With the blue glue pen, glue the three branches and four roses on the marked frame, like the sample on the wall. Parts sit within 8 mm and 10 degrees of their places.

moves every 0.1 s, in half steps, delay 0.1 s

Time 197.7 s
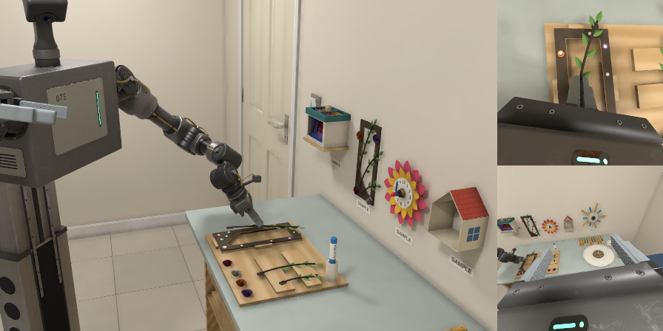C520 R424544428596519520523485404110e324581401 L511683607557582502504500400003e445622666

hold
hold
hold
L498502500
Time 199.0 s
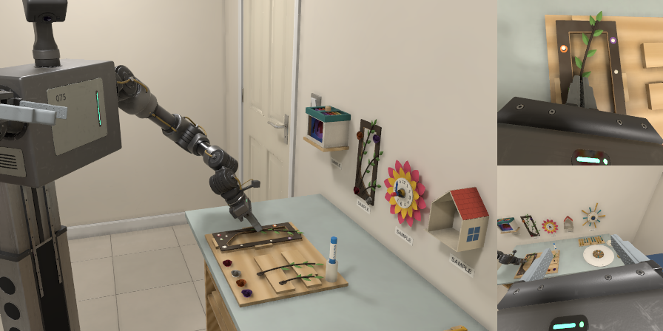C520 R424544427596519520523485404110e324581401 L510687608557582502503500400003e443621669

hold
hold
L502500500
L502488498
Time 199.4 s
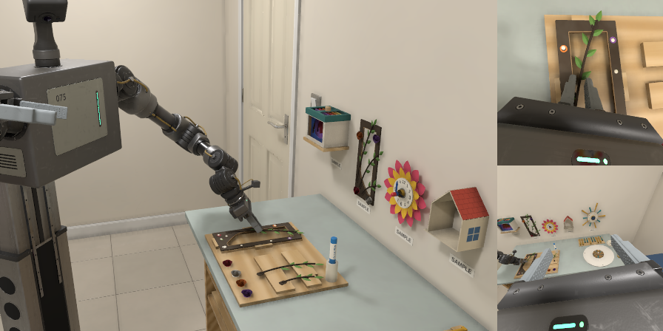C520 R424544427596519520523485404110e324581401 L510688608557582502502500400017e443621669

L501466496
L505456485500498500500
L513464463500494500500
L523478439500490500500
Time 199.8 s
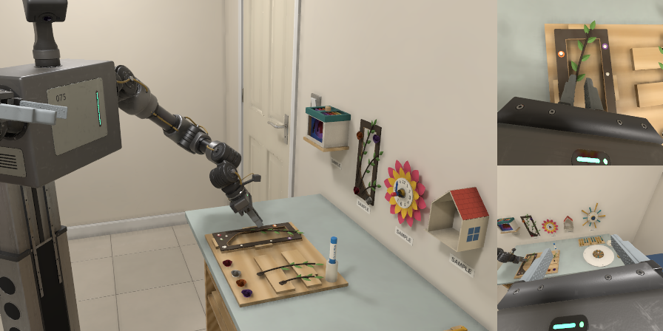C520 R424544428596519520523485404110e324581401 L511681606557582502503500400017e445621667

L532492421500488502500
L536498410500488502500
L536500408500488500500
L532500409500488500500
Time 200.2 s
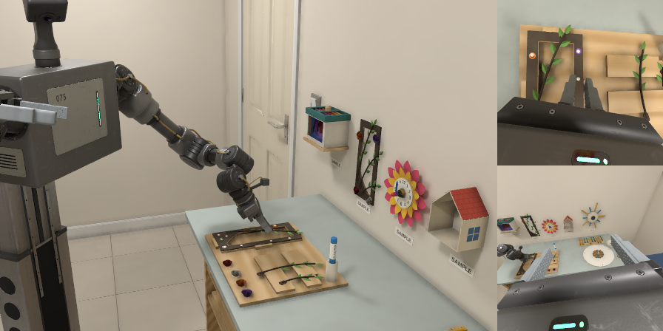C520 R424545427596519520523485404110e323581401 L518679588556583506512500401017e453629646

L532500411500488500500
L532500411500488500500
L534498410500488498500
L532500413500490498500
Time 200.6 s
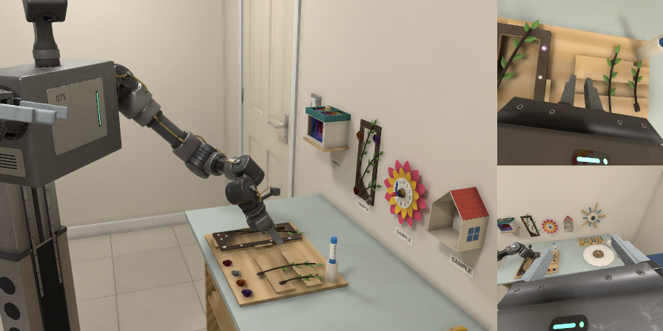C520 R424544427596519520523485404110e323581401 L526679568555583512521500402017e461629624

L530504421500490500500
L521510439500492500500
L510520468
L502520491
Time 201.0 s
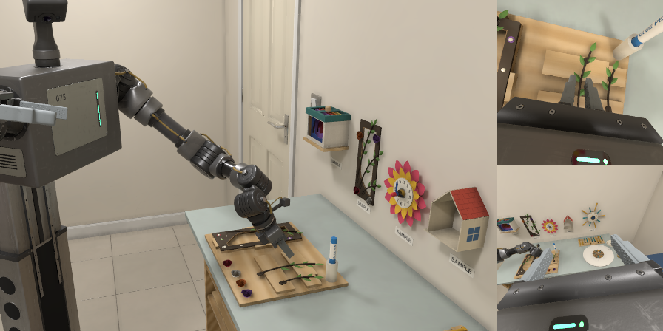C520 R424545427596519520523485404110e323581401 L531681553554583516528500404017e468623607

L502510502
hold
hold
hold
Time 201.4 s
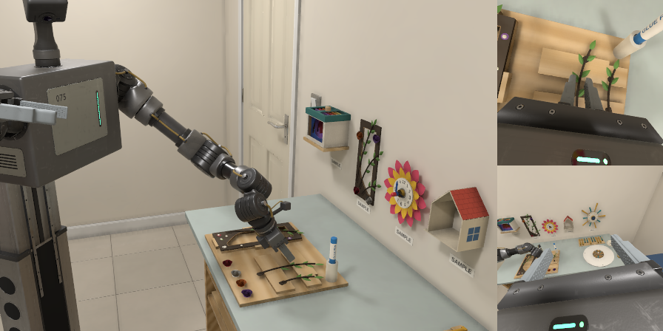C520 R424544428596519520523485404110e324581401 L532683553554582515527500404017e468622606

L498512498
L500524498
L500526498500502500500
L500522500
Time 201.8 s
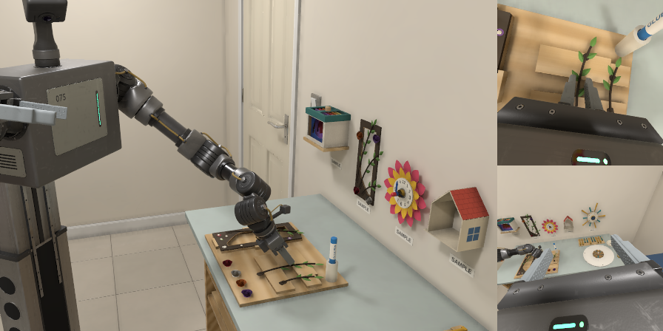C520 R424545427596519520523485404110e324581401 L532685552554582515527500404017e468622606

L500514500
hold
hold
hold
L500500502500500500483
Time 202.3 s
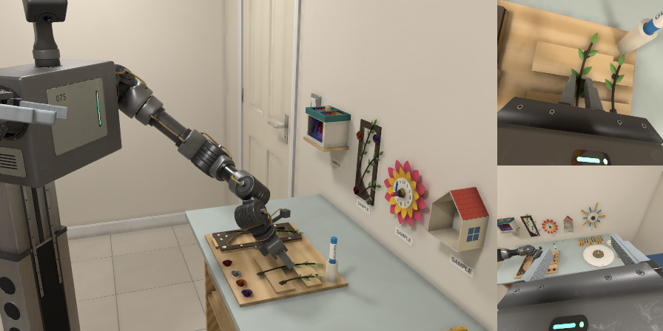C520 R424544427596519520523485404110e324581401 L532688552555582515527500404017e468622606

hold
L500500500
hold
hold
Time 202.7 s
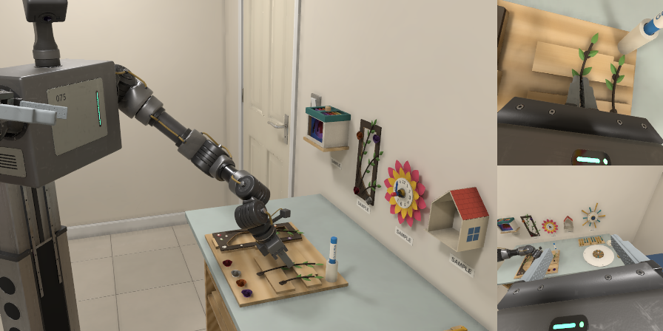C520 R424544427596519520523485404110e324581401 L532688552555582515527500404004e468622606

hold
L498488502
L497468505
L489462518500506500500
L477472541500516500500
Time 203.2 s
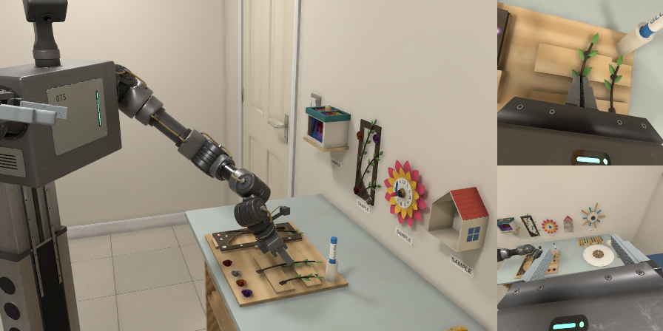C520 R424545427596519520523485404110e324581401 L531685552555582515526500404004e468622607

L465486563500524500500
L458496579500528500500
L455500586500530500500e472506621
L453502586500530502500
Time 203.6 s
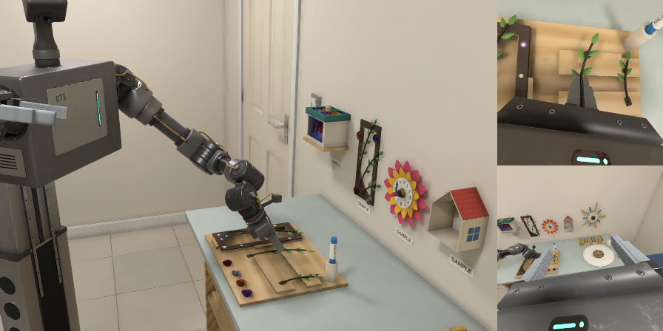C520 R424545427596519520523485404110e324581401 L524681564557582506511500401004e465625625

L451502586500532502500
L451502584500532502500
L452504582500530500500
L455506576500528500500
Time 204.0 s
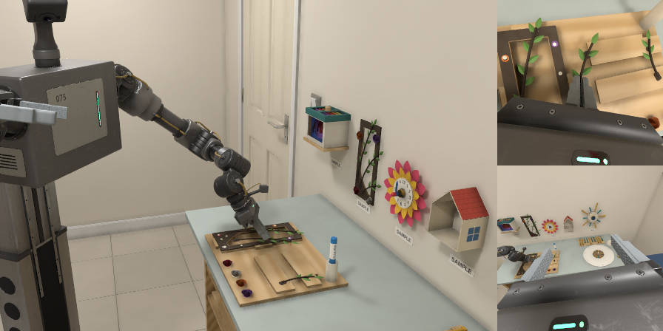C520 R424545427596519520523485404110e324581401 L514681583556582493487500401004e458621652

L466510557498522500500
L484520532500512500500
L494522511
hold
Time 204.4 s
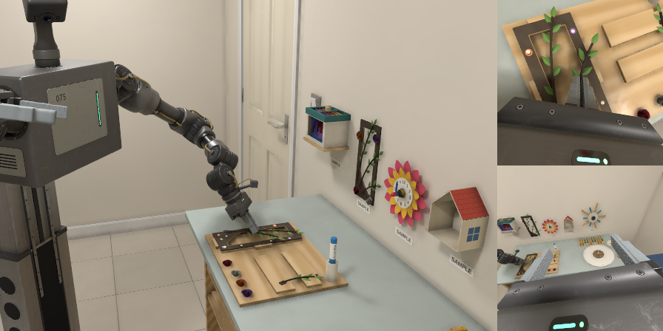C520 R424544428596519520523485404110e324581401 L507684595554582484472500404004e451613670

hold
hold
hold
L500506500498502500500
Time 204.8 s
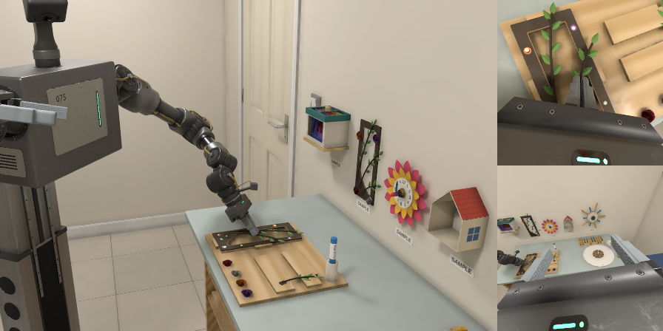C520 R424545427596519520523485404110e323581401 L507685595554582484472500404004e450614670

L500512500
L500514502
L500512502500502500500
L500506500
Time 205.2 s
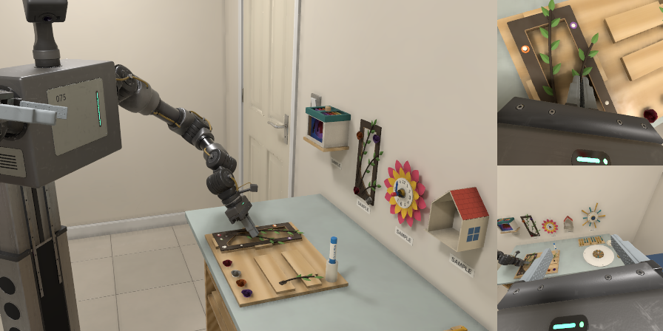C520 R424545427596519520523485404110e323581401 L507687596554582483471500404004e450614670

hold
hold
L500502500500500500513
hold
hold
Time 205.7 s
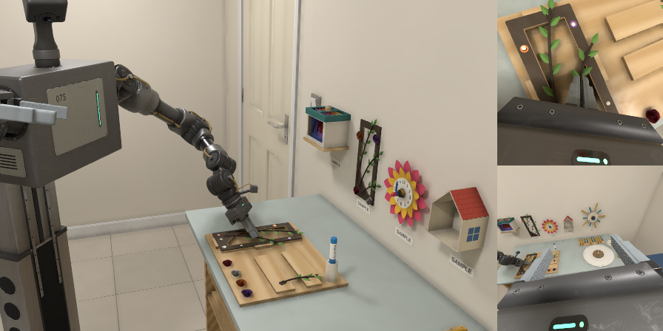C520 R424544427596519520523485404110e324581401 L507688596554582483470500405004e449614670

hold
L500494500
L500472498
L504454491500496500500
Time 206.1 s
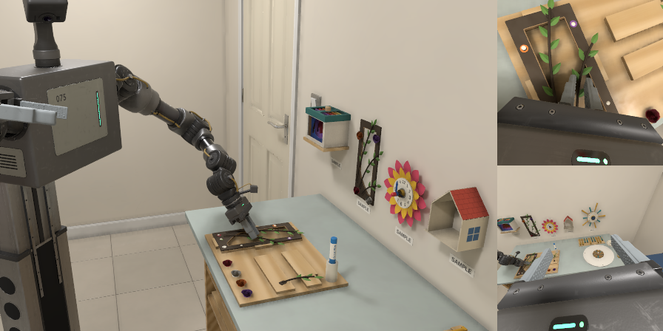C520 R424544427596519520523485404110e323581401 L506687596554582483470499405017e449614670

L516458468500488500500
L528472442500482500500
L538486420502476502500
L544496406502470502500
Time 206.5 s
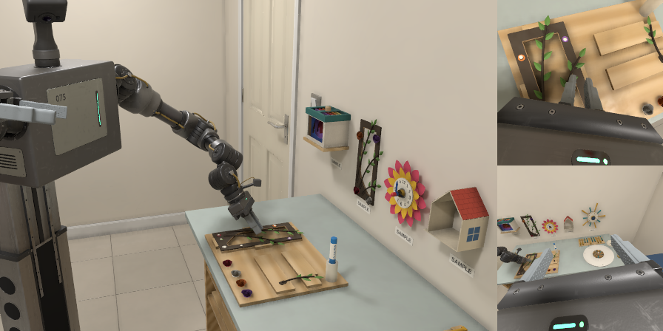C520 R424544428596519520523485404110e323581401 L511679587556582488480499402017e455615663

L545500402500468500500
L543500404500468500500
L541500405502468500500
L541500405502468500500
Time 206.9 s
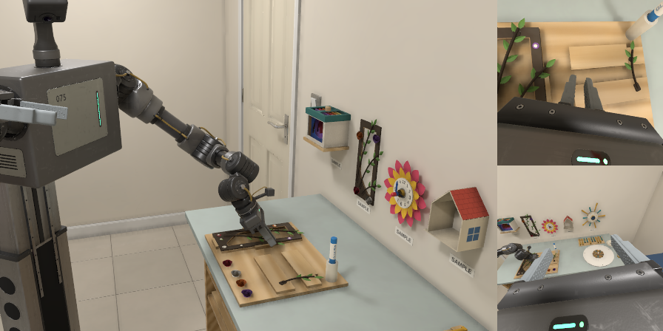C520 R424545427596519520523485404110e324581401 L521679566556583501503499400017e464624633

L543500404500470500500
L541500405500470500500
L540502409500470498500
L536506418500472498500
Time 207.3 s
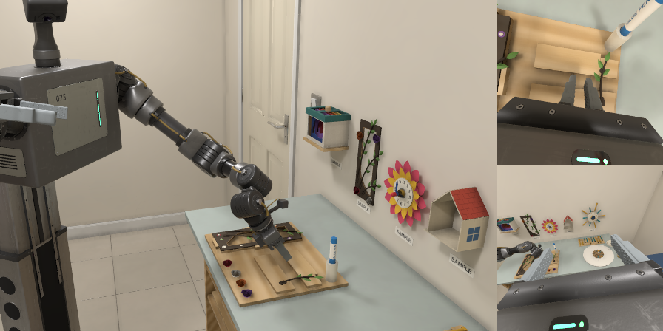C520 R424545427596519520523485404110e323581401 L530679545554583515526500404017e469620603

L525514447500482498500
L512522475500492500500
L505518495
hold
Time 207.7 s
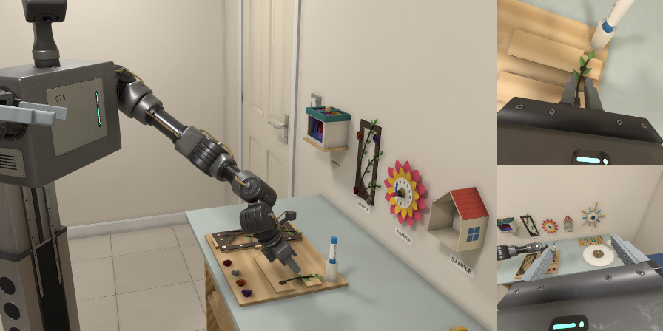C520 R424545427596519520523485404110e323581401 L534682535552583521537501407017e470612583

hold
hold
L500512498
L500524498500502498500
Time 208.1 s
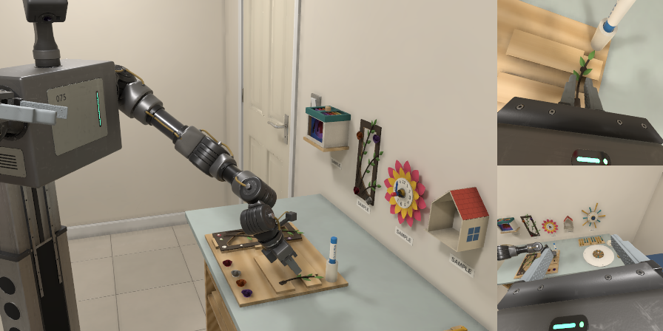C520 R424544427596519520523485404110e324581401 L535683535552583521537500407017e470612583

L500526498
L500522500500502500500
L500512500
hold
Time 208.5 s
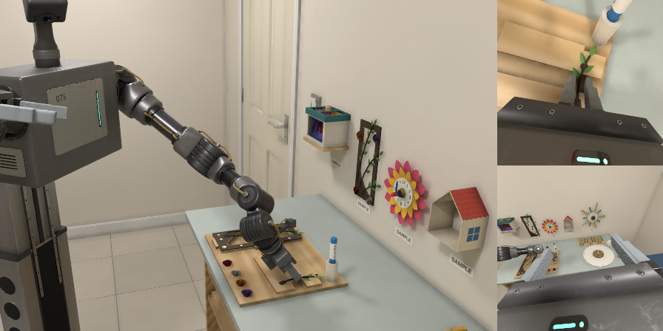C520 R424544427596519520523485404110e323581401 L534688535553582520536500407017e469613581

hold
L500500500500500500483
hold
hold
hold
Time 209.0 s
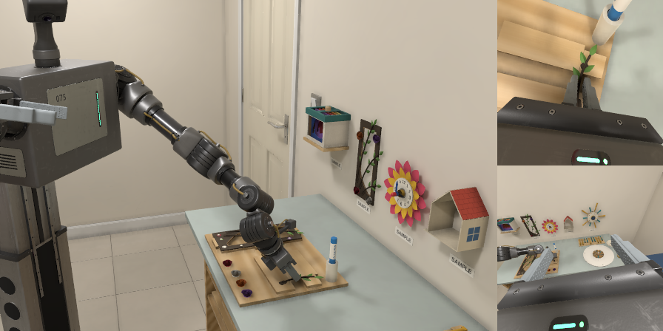C520 R424544427596519520523485404110e323581401 L534688535553582520536500407005e468613581

hold
hold
L500496502
L499478504500502500500
L494462509500504500500
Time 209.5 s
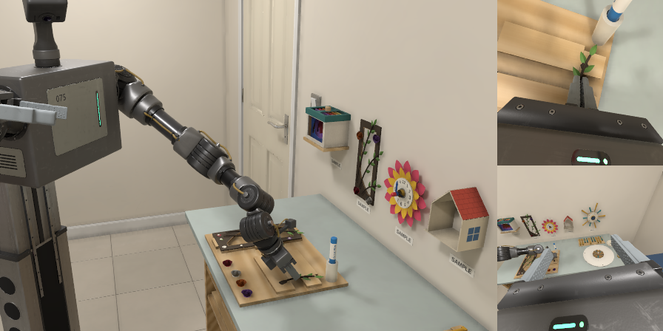C520 R424545427596519520523485404110e323581401 L534687535553582520536500407003e469613581

L478466526500514500500
L462480548500524500500
L449492564500530500500
L442498572500534500500
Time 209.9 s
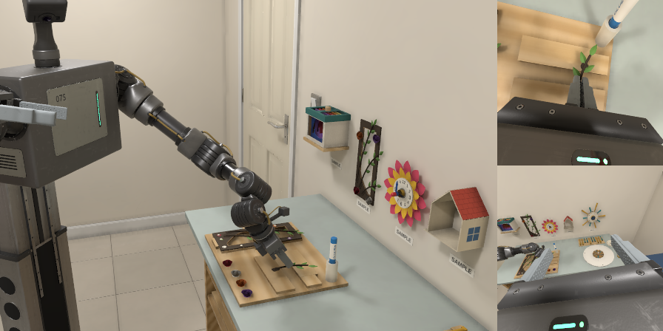C520 R424545427596519520523485404110e324581401 L528681542556582513523499403003e470617595

L440502572500536502500e477534618
L438504573500536502500
L438502571500536502500
L438504571500536502500
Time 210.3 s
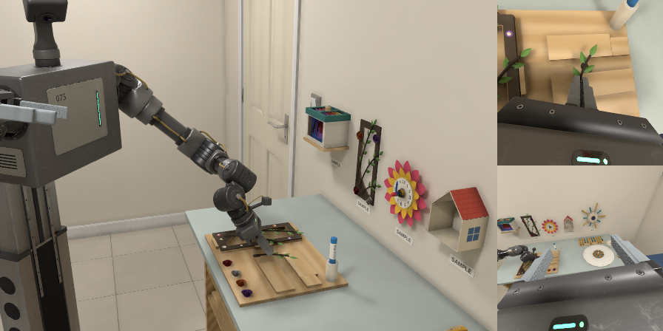C520 R424544427596519520523485404110e324581401 L517681555557582499500499400003e466624621

L436504573500536500500
L436502573500538500500
L434502571500538502500
L436502571500538502500
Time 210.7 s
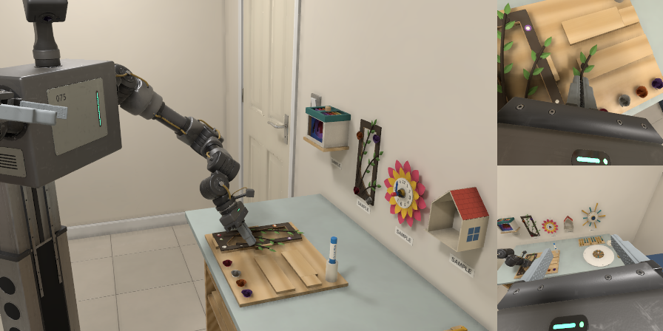C520 R424544427596519520523485404110e324581401 L502681573554582483470500405003e462619648

L439504566500536502500
L446506561498532500500
L465516539498520500500
L485524519500510500500
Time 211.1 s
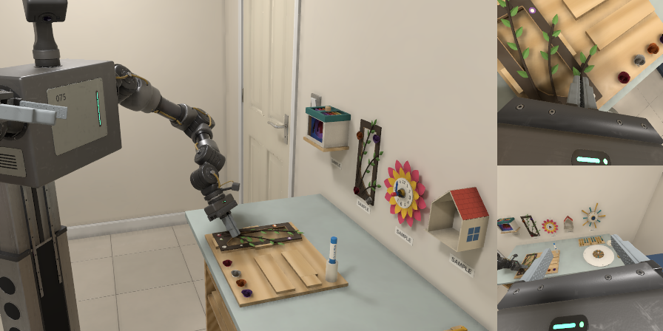C520 R424544427596519520523485404110e324581401 L489682587548583470447500415003e452609671

L497518505
hold
hold
L498500500
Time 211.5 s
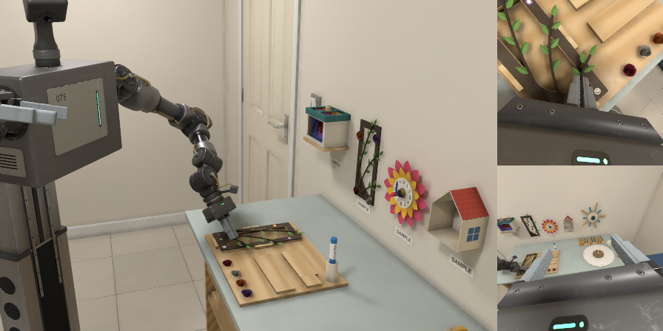C520 R424545427596519520523485404110e323581401 L489685587547583469445500416003e450609674

hold
L498506500
L500512500
L500512500
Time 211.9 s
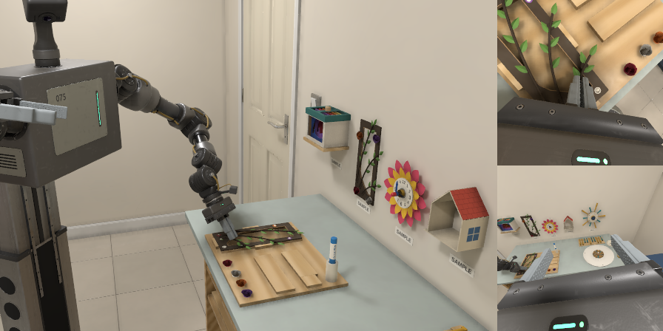C520 R424544427596519520523485404110e324581401 L488686588547583469445500416003e449610674

L500512500
hold
hold
hold
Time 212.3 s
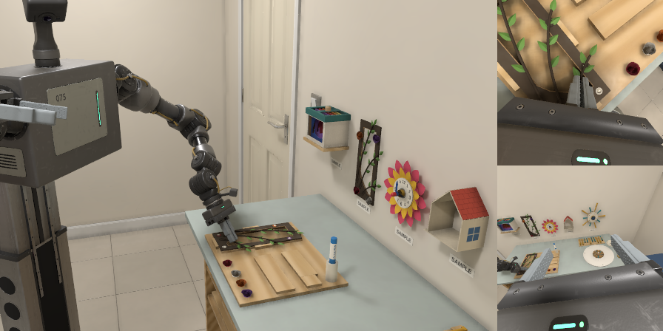C520 R424544427596519520523485404110e324581401 L488688588547583469445500416003e449611674

L500500502500500498536
hold
L500502500500500500500
L500500500
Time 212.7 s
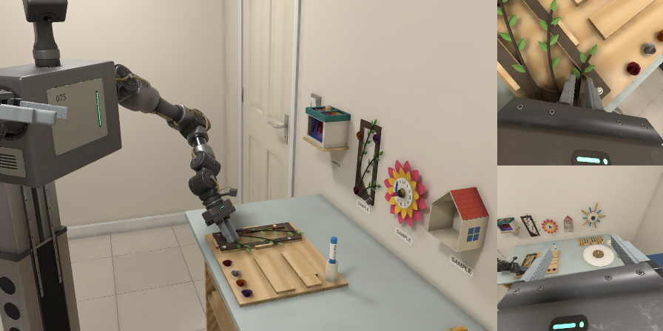C520 R424544427596519520523485404110e324581401 L488688588548582469445500416026e448611674

hold
hold
L500496500
L500476498
